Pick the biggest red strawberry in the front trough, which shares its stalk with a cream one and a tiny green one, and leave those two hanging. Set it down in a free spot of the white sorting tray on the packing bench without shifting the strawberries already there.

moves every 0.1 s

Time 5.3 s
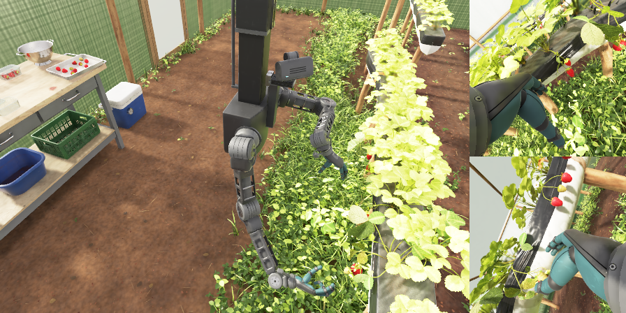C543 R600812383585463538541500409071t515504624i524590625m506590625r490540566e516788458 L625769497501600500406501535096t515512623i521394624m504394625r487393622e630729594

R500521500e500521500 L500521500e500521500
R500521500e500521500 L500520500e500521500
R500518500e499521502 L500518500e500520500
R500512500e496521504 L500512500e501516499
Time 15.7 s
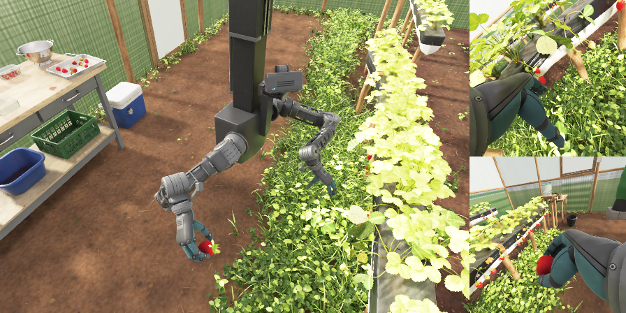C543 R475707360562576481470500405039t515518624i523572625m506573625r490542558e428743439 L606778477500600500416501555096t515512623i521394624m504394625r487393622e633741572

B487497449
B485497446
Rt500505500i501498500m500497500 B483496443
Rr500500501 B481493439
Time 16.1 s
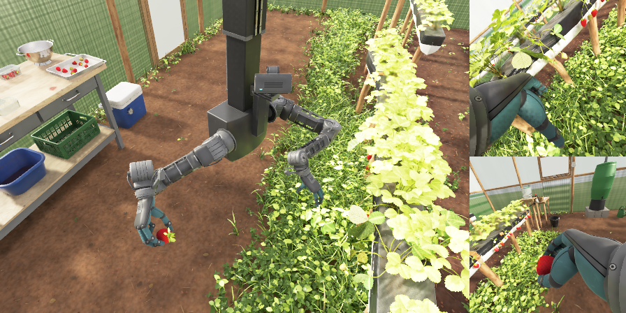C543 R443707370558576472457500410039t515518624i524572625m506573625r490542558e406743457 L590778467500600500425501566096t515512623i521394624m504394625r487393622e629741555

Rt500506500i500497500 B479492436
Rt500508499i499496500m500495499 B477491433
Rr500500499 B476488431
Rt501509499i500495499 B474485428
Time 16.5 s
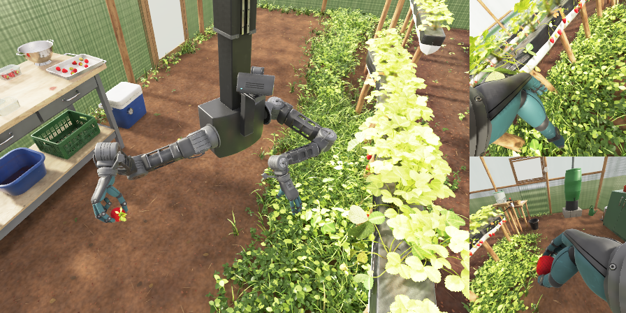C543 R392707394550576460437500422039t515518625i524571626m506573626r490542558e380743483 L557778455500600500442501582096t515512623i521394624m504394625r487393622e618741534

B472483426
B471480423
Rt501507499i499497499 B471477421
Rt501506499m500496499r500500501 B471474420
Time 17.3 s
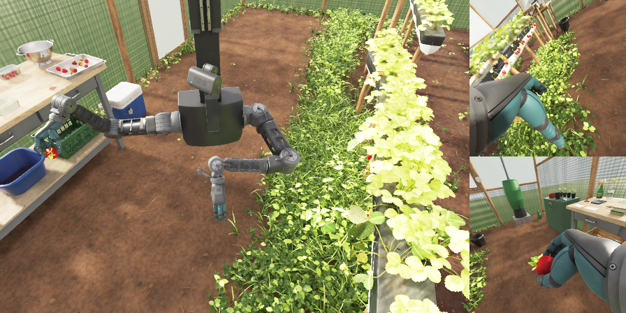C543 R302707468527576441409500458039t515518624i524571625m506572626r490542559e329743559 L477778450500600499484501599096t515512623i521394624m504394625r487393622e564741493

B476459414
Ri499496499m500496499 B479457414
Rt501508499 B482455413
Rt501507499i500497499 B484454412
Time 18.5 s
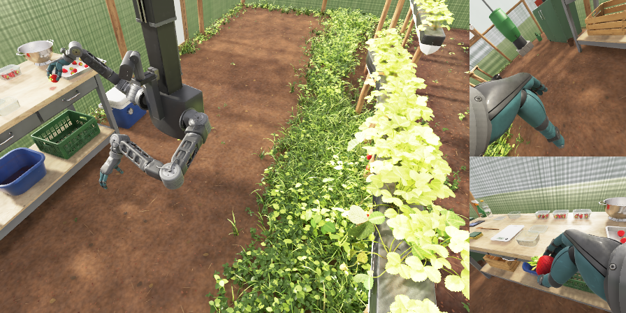C543 R224707642476576440407500537038t516518624i524571626m506572626r490542558e308743680 L331778502500600500561501579096t515512623i521394624m504394625r487393622e427741467

B509464422
B510467423
Rt500506499m500496499 B512470425
Rr500500501 B513474428
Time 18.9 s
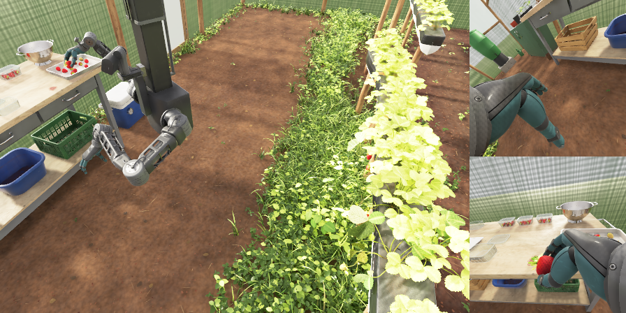C543 R228707688463576447418500558039t516518624i524571626m506572626r490542558e318743707 L300778527500600500578500563096t515512623i521394624m504394625r487393622e384741472

Rt500507499 B513476431
Rt501508499 B512479433
Rt501507499i500497499 B512482436
Rr500500501 B512485439
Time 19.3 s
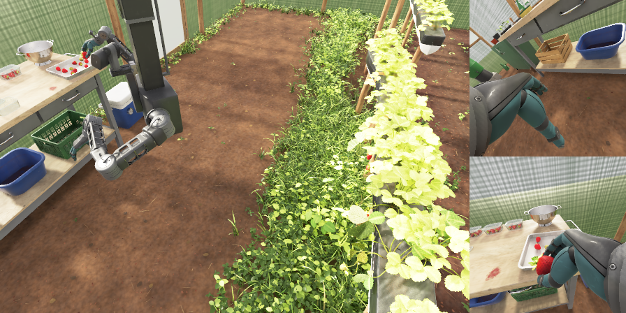C543 R241706723453576456431500573039t516518624i524571626m506572626r490542558e333743724 L279778551499600500589500546096t515512623i521394624m504394625r487393622e350741481

B512487442
B511489445
B509490449
B508492453
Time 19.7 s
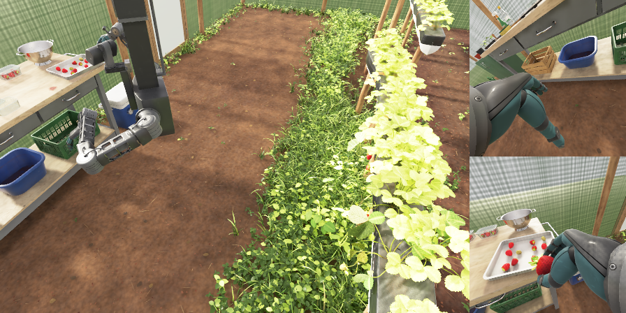C543 R257707746446576464444500583039t516518624i524571625m506572626r490542559e349743733 L266778571499600500595501531096t515512623i521394624m504394625r487393622e325741491

B508494456
B506495460
B505496464
B505497468
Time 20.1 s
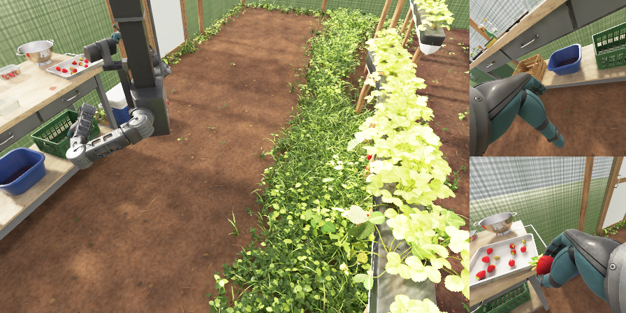C543 R272707761443576471454500589039t516518624i524571625m506572626r490542559e362743737 L261778585499600500598501520096t515512623i521394624m504394625r487393622e308741499

Rt500508499 B504497472
Rt500509499i499496499m500495498r500500499 B503498476
B503499481
Rr500500498 B502499485
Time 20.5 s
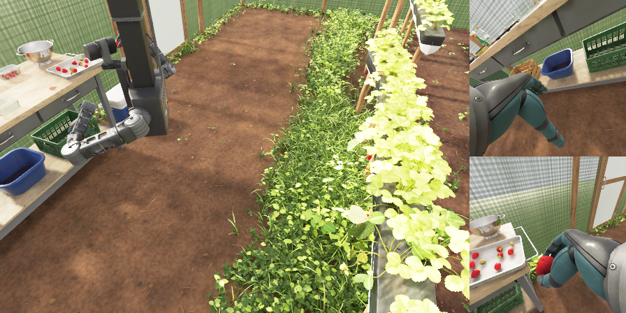C543 R281707767441576474460500592038t515518624i524571625m506572625r490542559e371743738 L259778593499600500599501513096t515512623i521394624m504394625r487393622e299741505

Rt501509499m500496499 B501499489
B501499493
hold
hold
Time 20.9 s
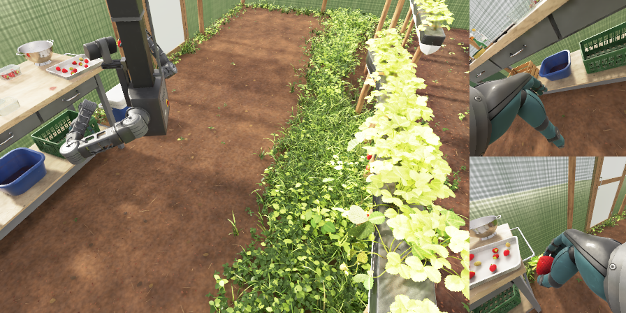C543 R285707770440577476462500593038t515518624i524571625m506572625r490542557e374743739 L258778596499600500599501511096t515512623i521394624m504394625r487393622e297741507

hold
hold
hold
hold
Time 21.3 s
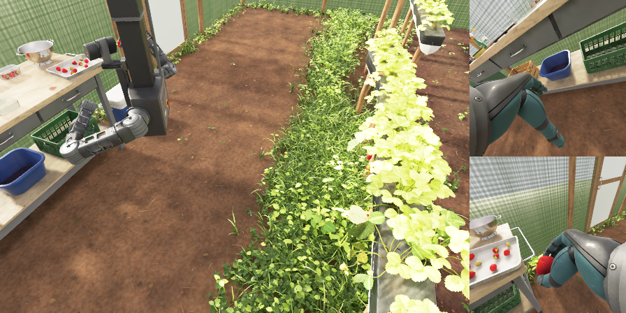C543 R284707770440577476462500593038t515518624i524571625m506572625r490542557e373743739 L258778596499600500599501511096t515512623i521394624m504394625r487393622e297741507

hold
R497500499
R485501496500501499500
R471503494501501497500
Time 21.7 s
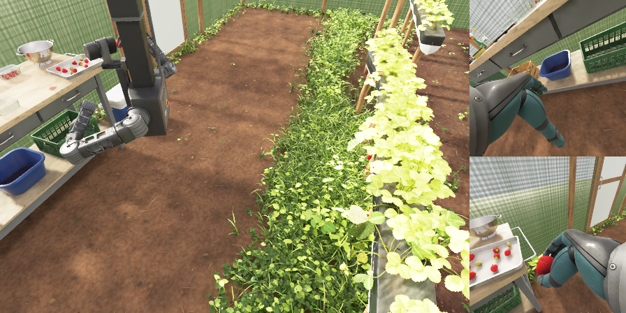C543 R280707769441577476463500593038t515518624i524571625m506572625r490542557e372742739 L258778596499600500599501511096t515512623i521394624m504394625r487393622e297741507

R460503491502502496500e475487507
R453504489501502496500e472483507
R449504488501502496500t500507499i500497500e471481506
R448505488502502496500t500506499i500498500m500497499r500500501e469480504
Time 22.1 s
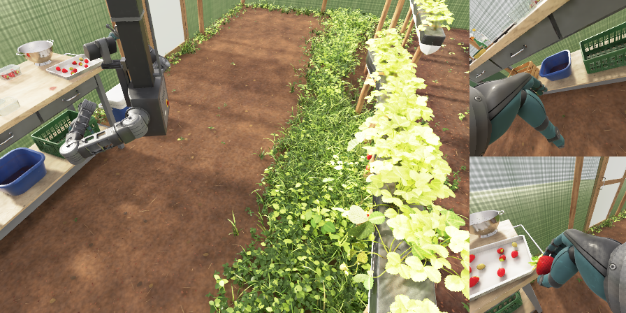C543 R260710764446582479465501594039t515518624i524571625m506572626r490542557e361735742 L258778596499600500599501511096t515512623i521394624m504394625r487393622e297741507

R449504488502502496500t500507499i500497500m500496499
R449504488502503496500t501508499
R448506488502503496500t501509499i499496499
R448505487501502496500
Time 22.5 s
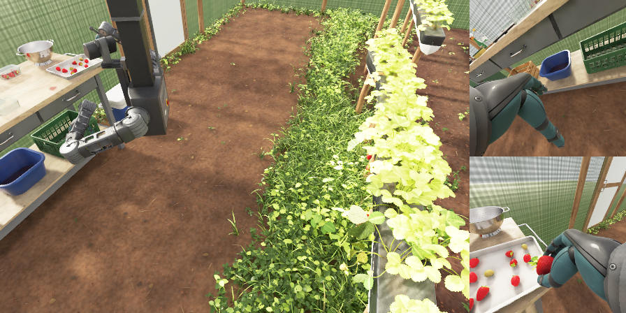C543 R237712759451586483469501595039t516518624i524571626m506572626r490542558e347724743 L258778596499600500599501511096t515512623i521394624m504394625r487393622e297740507

R448505487501502496500r500500499
R448504487502502496500
R448504488502502496500
R449505488502502496500
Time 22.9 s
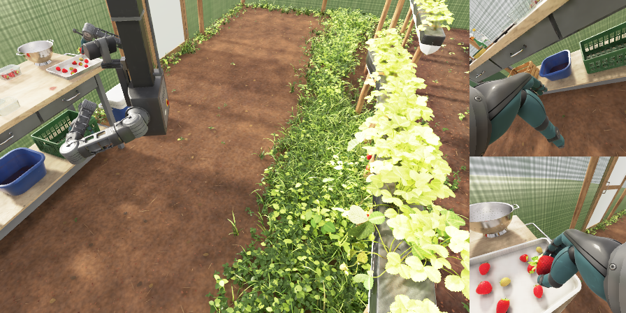C543 R215714755457589487472501596038t516518624i524571625m506572626r490542557e330709738 L258778596499600500599501511096t515512623i521394624m504394625r487393622e297740507

R449505487502502495500e455467471
R448506487501502496500e452469464
R449507488501503496500e450475456
R452512489502502496500
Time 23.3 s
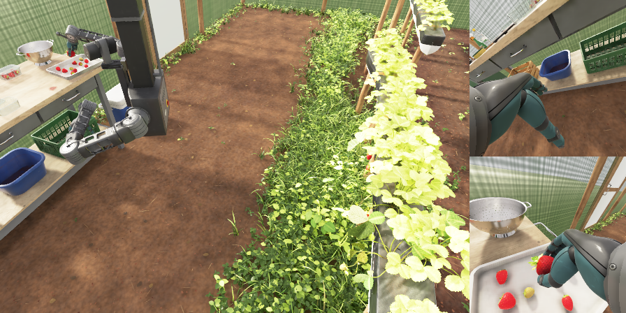C543 R193718750463592490475501597038t516518624i524571625m506572626r490542557e309697722 L258778596499600500599501511096t515512623i521394624m504394625r487393622e297741507

R461520490
R472528493
R482527497500501500500
R488520498
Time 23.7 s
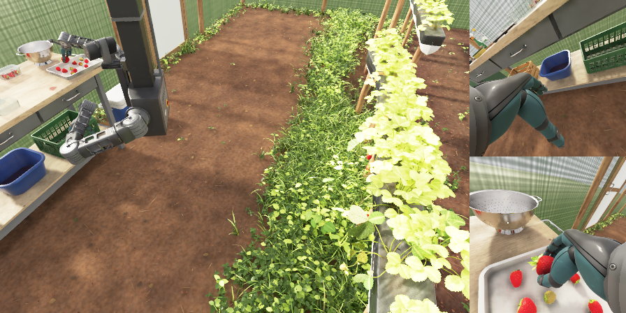C543 R182728747464593491476500597038t516518624i524571625m506572626r490542557e295699709 L258778596499600500599501511096t515512623i521394624m504394625r487393622e297741507

R493511499t500506500i500497500m500496499r500500501
hold
Rt500507499r500500502
hold
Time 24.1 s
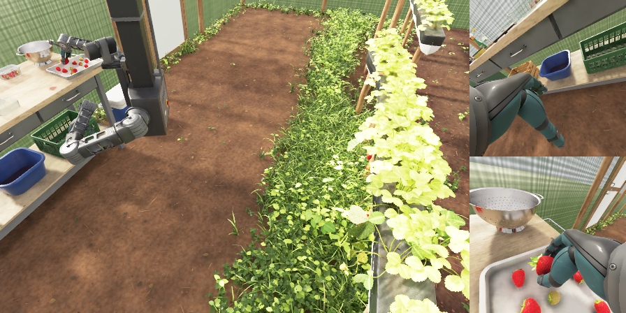C543 R181730747464593491476500597039t515518625i524571626m506572626r490542559e293701708 L258778596499600500599501511096t515512623i521394624m504394625r487393622e297741507

hold
hold
R499500500
R499502502
